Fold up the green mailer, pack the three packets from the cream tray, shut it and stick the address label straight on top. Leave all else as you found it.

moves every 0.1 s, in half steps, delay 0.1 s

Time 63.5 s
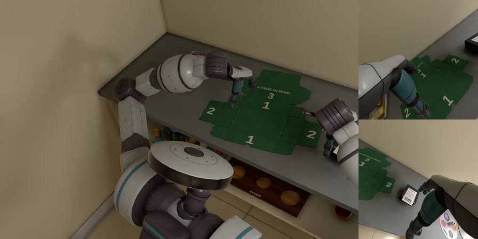C545 R602777479500600500570500572119t521486652i530630654m506630655e624768360 L528785554500600500431500428119t522514652i530370654m506370654e410778569

hold
B499502500
B497509501
B495517502
B493525504
B491531505
B489534505
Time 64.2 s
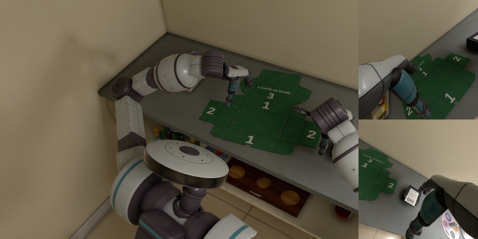C545 R595777483500600500569500572119t521486652i530630654m506630655e616768366 L521785558499600500431499427119t522514652i530370654m506370654e400778573

B490533504
B491528503
B493522503
B495514502
hold
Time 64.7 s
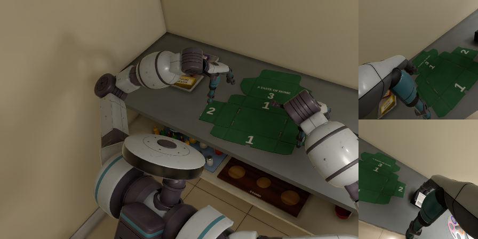C545 R580777492501600500568500573119t521486652i530630654m506630655e604768374 L505785566500600500432500426119t522514652i530370654m506370654e385778578

hold
hold
hold
hold
hold
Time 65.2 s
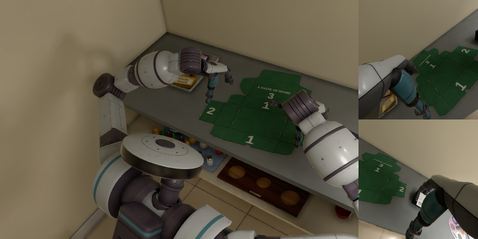C545 R580777492500600500568500573119t521486652i530630654m506630655e604768374 L505785566500600500432499426119t522514652i530370654m506370654e386778578

hold
hold
hold
R500496500 L500496500
R500488500e501502506 L498488501e507504501
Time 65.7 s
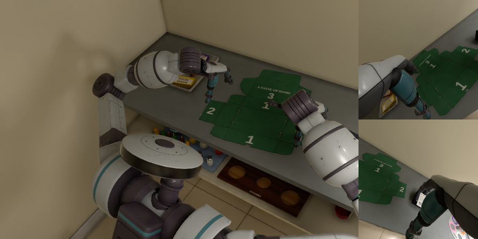C545 R580777492500600500568500573119t521486652i530630654m506630655e604768374 L505785566500600500432499426119t522514652i530370654m506370654e386778578

R499478498e501498511 L499478498e513506503
R500470500e500490509 L500470500e513498500
R499464498e500480509 L499464498e513486500
R500452500e499474512 L500454500e515480499
R499448498e497470513 L499448498e517476498
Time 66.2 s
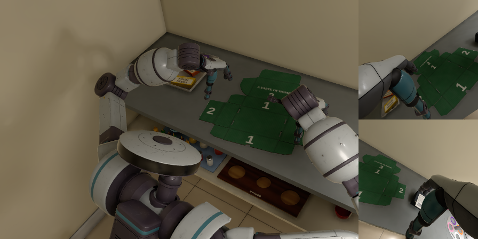C545 R579770492500600500568500573119t521486652i530630654m506630655e604765377 L504778566500600500432500426119t522514652i530370654m506370654e389776579

R500444500502500499500e497462508 L500444500502500499500e514470497
R500448500e496460505 L502448499e510466497
R498456501e497464504 L500458500e507468496
R498456501e497462506 L500456500e507466496
R500454500e497460504 L500454500e507464496
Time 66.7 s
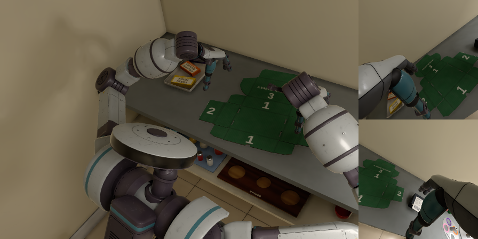C545 R579757492501600501568499573119t521486652i530630654m506630655e603756378 L504766566500600500432500426119t522514652i530370654m506370654e391768578

R500452500e497458504 L500450500e507462496
R502450499e496458502 L500450500e507462496
R500452500e496458502 L500452500e504462495
R500452500e496456500 L499454498e504462495
R499450498e496454500 L500450500e504458495
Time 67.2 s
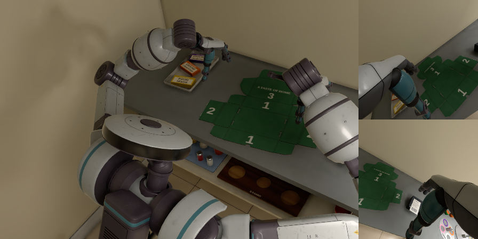C545 R579744492500600500568499573119t521486652i530630654m506630655e602745379 L504752566500600500432500426119t522514652i530370654m506370654e393759577

R499454498e495458498 L500454500e502462495
R499454498501500497500e495458498 L500454500e502460495
R500454500e495456498 L499454498502500499500e499460494
R500456500e494456497 L499456498e499460494
R498458501e494458497 L499456498e501462493
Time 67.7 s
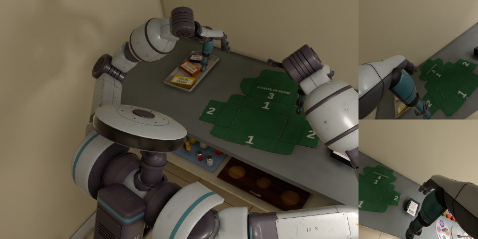C545 R579733492502600501568498573119t521486652i530630654m506630655e600734378 L504741566501600501432501426119t522514652i530370654m506370654e393748575

R499452498e491454496 L500452500e500458491
R499450498e490450494 L500450500e497454490
R499450498e489448492 L500452500e496454488
R497452499e488446490 L499452498e495454487
R500450500e487444489 L497448499e494450485
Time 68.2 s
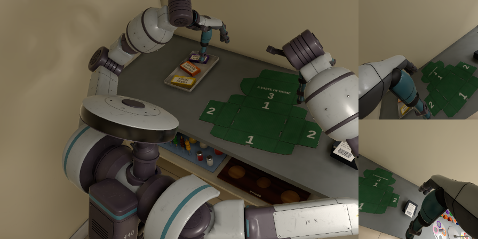C545 R579720491502600501568498573119t521486652i530630654m506630655e598722377 L504728565501600501432501426119t522514652i530370654m506370654e393737573

R500452500e485446488 L497452499e492452484
R500456500e485450488 L500456500e493454481
R500452500e482448487 L502454499e494454480
R500456500e479450486 L500456500e495458478
R501466502e478454484 L500466500e492464475
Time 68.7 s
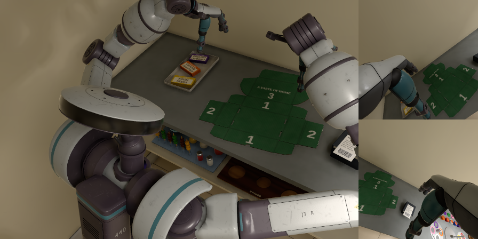C545 R579708491502600501568499573119t521486652i530630654m506630655e594708374 L504716565501600501432501426119t522514652i530370654m506370654e392725568

R501476502e475458482 L502476504e488468472
R504488503500500500500e479472486 L502488504498500501500e493480477
R505500504499500503500e488490495 L505500504e502500486
R505512506 L505512504e509514495
R505506504 L505508504
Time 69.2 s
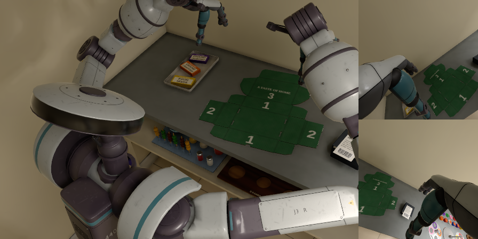C545 R579707492500600499568501573119t521486652i530630654m506630655e590703372 L504715566500600499432499427119t522514652i530370654m506370654e391723563

L501494502
hold
L495490496500500500500
hold
L501498502
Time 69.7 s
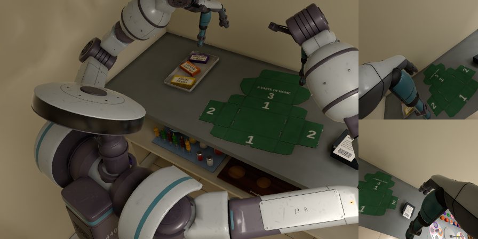C545 R579706492500600500568500573119t521486652i530630654m506630655e590703372 L504714566500600499432499426119t522514652i530370654m506370654e392723563

L506502508
L510508515499498498500e509514500
L516512523e517524498
L521522532498496496500e523536497
L526530541498496496500e526544493
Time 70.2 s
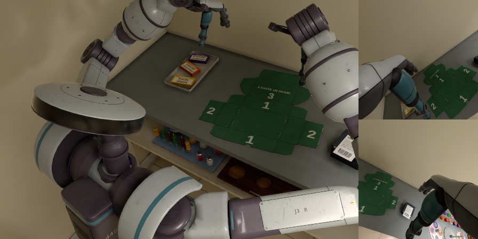C545 R579706492500600500568500573119t521486652i530630654m506630655e590703372 L508717570501600498433499426119t522514652i530370654m506370654e395727563

L528544551498494496500e528556492
L530554559498494496500e532562488
L530568563496492497500e533572485
L526582568496492500500e533578481
L521598570496490500500e533584476
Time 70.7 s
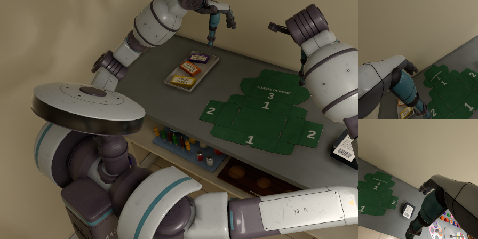C545 R580706492500600500568500573119t521486652i530630654m506630655e590703372 L514730583503600495437498422119t522514652i530370654m506370654e403743560

L516610570495488503500e530588471
L510622567495488503500e529590465
L501634563494488505500e525590460
L493644556493488508500e521590458
L486648548492488511500e517586455
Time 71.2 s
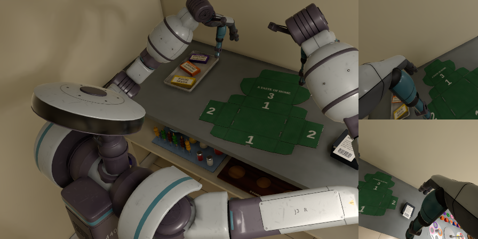C545 R579706492500600500568500573119t521486652i530630654m506630655e590703372 L516763600500599487446489417119t522514652i530370654m506370654e409765551

L482648539492488511500e515582454
L475642531492490511500e510574454
L473632523494492510500e507566456
L473618514494492510500e505556461
L474600507496494509500e503546467
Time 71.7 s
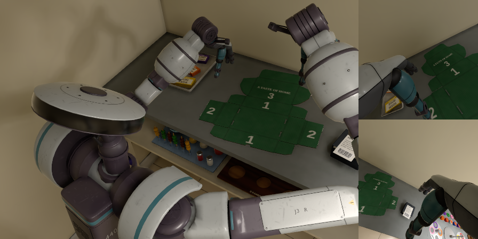C545 R579706492500600500568500573119t521486652i530630654m506630655e590703372 L511795607493598480453479414119t522514652i530370654m506370654e412782540

L479580502496496509500e502536474
L485554501e502524481
L493530499500498504500
hold
L500500500
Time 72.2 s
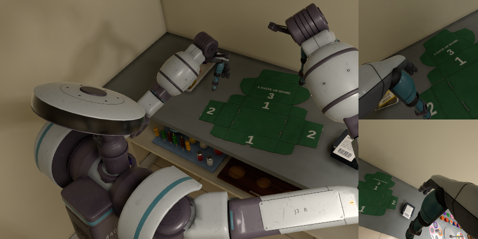C545 R579706492500600500568500573119t521486652i530630654m506630655e590703372 L507810607489597477458474413119t522514652i530370654m506370654e413788536

L500500500500500500500
hold
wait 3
R498500501
R496504505500500504500
R489510510502498508500
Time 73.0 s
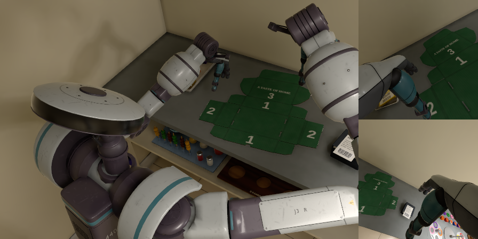C545 R579706492500600500568500573119t521486652i530630654m506630655e590703372 L507810607488597477458474413119t522514652i530370654m506370654e413788536

R485516515502496512500
R479520520504496516500
R473524523505496522500e501516506
R466528526507496526500e501518506
R462528531508494532500e501520506
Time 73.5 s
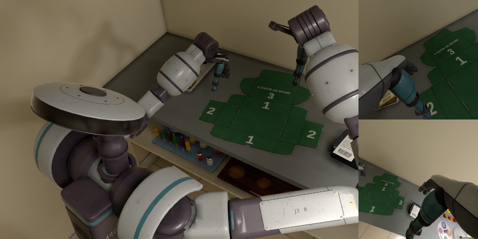C545 R574711497486599503565507575119t521486652i530630654m506630655e590707374 L507810607488597477458474413119t522514652i530370654m506370654e413788536

R455528535508494537500e502526508
R451528536508496541500e500530509
R447526536510498546500e500536509
R443522538510500551500e501540506
R443520538511502555500e500544509
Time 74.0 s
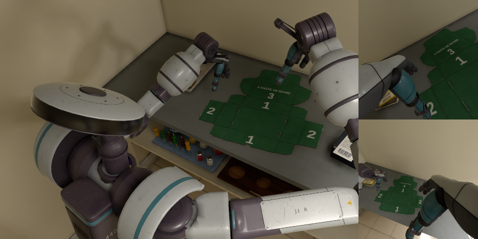C545 R559718507450586509557524579119t521486652i530630654m506630655e590714377 L507810607489597477458474413119t522514652i530370654m506370654e413788536

R442514541509502561500e498546510
R446504544510504567500e497546508
R450498544508508572500e497552508
R460492545505512576500e495558507
R472482546505514580500e492558506
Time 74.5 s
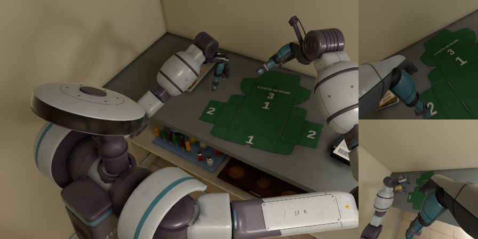C545 R544718518413545518540547579119t521486652i530630654m506630655e590726380 L507811607488597477458474413119t522514652i530370654m506370654e412788536

R488476547503518584500e491558505
R507480548500520588500e490566503
R528482551498524591500e488570504
R550484553495526595500e485568501
R573496555491530599500e483570498
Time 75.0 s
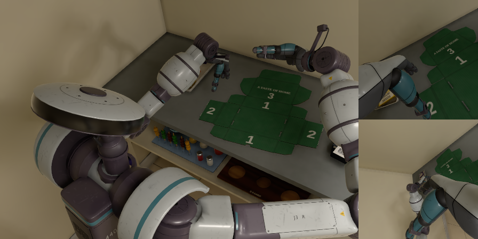C545 R546709531409476534511566574119t521486652i530630654m506630655e587741381 L507810607489597477458474413119t522514652i530370654m506370654e412788536

R595514552488532603500e480574497
R616536550486532604500e479576495
R634560546483534606500e476574492
R647590541479536608500e472576490
R655622530477538609500e469576487
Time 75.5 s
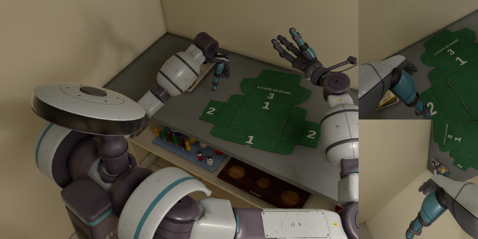C545 R578717544471425559469566568119t521486652i530630654m506630655e582758381 L507810607488597477458474413119t522514652i530370654m506370654e412788536

R655656521473538609500e467574488
R650690508471538609500e466574486
R644714496470540612500e464572487
R632736486467544616500
R612732481467546616500
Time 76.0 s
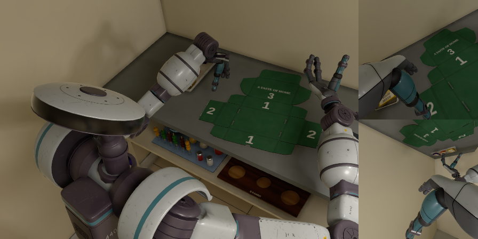C545 R618765546556455570441538571119t521486652i530630654m506630655e573776378 L507810607488597477458474413119t522514652i530370654m506370654e412788536

R588708479471546609500
R564672485476546602500e474532536
R547630491479546594500e479520551
R530590502481544586500e486506564
R519558510484542578500e492494572
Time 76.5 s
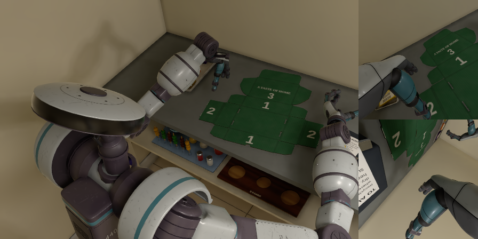C545 R635808541585531543454506588119t521486652i530630654m506630655e568782388 L507810607489597477458474413119t522514652i530370654m506370654e413788536

R506536517487542572500e493486578
R497520520489542566500e493480582
R487504523490542564500e491476583
R476498524489542562500e488474585
R468496525490542559500e484474587
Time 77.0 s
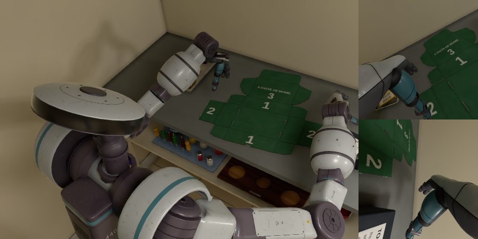C545 R633815545562578510488497599119t521486652i530630654m506630655e566778407 L507810607488597477458474413119t522514652i530370654m506370654e413788536

R462488531492542554500
R458484533491538548500
R457486534492534542500
R456486532492532536500e473478575
R456486532493528530500e470482569
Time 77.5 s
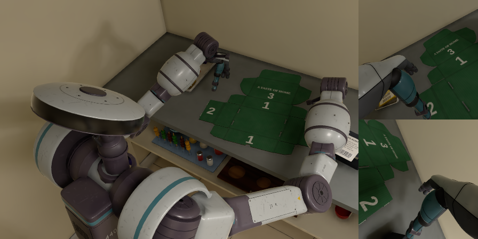C545 R622814551529595491518504598119t521486652i530630654m506630654e561771427 L507810607488597477458474413119t522514652i530370654m506370654e412788536

R455488530493524526500e469482563 L500500500
R459490526494520523500e474480554
R459490526493518522500e474480550
R462496522492516520500e476482546
R463496519493514517500e477486539
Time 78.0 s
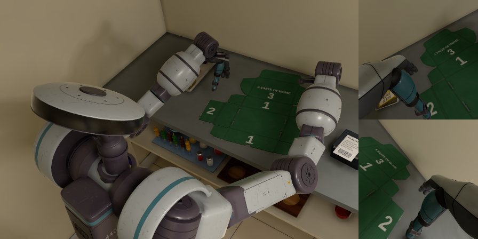C545 R610811557505598482535515593119t521486652i530630654m506630654e554767441 L507810607488597477458474413119t522514652i530370654m506370654e412788536

R466494517494512514500e481486532
R468494517495512512500e481486528
R472498512496510509500e483490524
R478498509497506506500
R486496507498504505500
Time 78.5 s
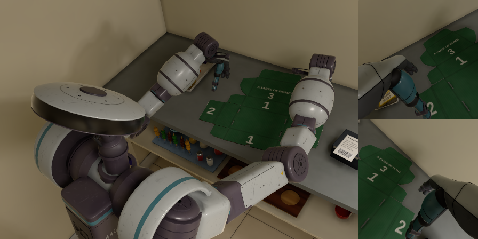C545 R602811561492597478541524588119t521486652i530630654m506630654e549764448 L507810607488597477458474413119t522514652i530370654m506370654e412788536

R488500504498504505500
hold
hold
R501498502
hold
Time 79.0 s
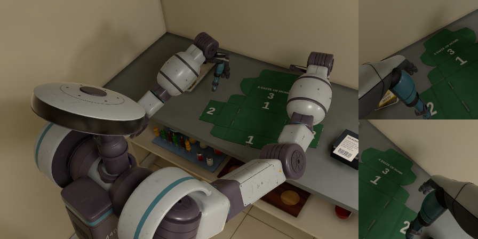C545 R600810562488597477543526587119t521486652i530630654m506630654e549763449 L507810607489597477458474413119t522514652i530370654m506370654e412788536

hold
R500546500t500501500i500499500m500499500 L500546500t500499500i500501500m500501500
R500588500t500504501i500496501m500495500 L501586502t500496501i500504501m500505500
R497596499498500501500t500507501i500493501m500492500 L498594501t500493501i500507501m500508500
R501554502t500509501i500491501m500490500 L500552504t500491501i500509501m500510500
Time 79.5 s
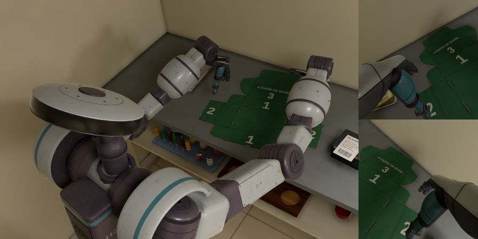C545 R599824561488596476542527587114t522491653i530625655m506625654e546767449 L507823607488596476458473413114t522509653i530375655m506375654e411792533

R504510503t500510500i500490500m500490500 L501512502t500490500i500510500m500510500
Rt500510500i500490500m500490500 L498506496t500490500i500510500m500510500
Rt500511500i500490500m500490500 Lt499490500i500510500m500510500
Rt500511500i500490500m500489500 Lt499489500i500510500m500511500
Rt500511500i500490500m500489500 Lt500489500i500510500m500511500
